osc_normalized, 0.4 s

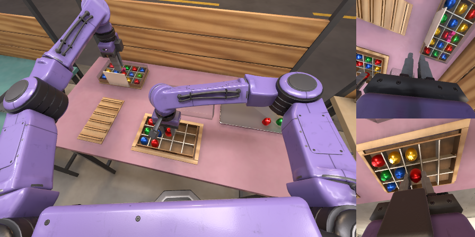R 400 29 917, 0 -1 -100, -25 -97 1, 31. L 672 244 1032, 0 0 -100, 100 -8 0, 17. Base. Head -2 58. Camera 119 0 1459, 53 -2 -85, -3 -100 0

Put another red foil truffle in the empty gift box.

[-0.004, 0.010, -0.100, 0.000, 0.000, 0.000, 0.45, 0.000, 0.000, 0.000, 0.000, 0.000, 0.000, 0.64, 0.000, 0.000, 0.000, 0.000, 0.000]
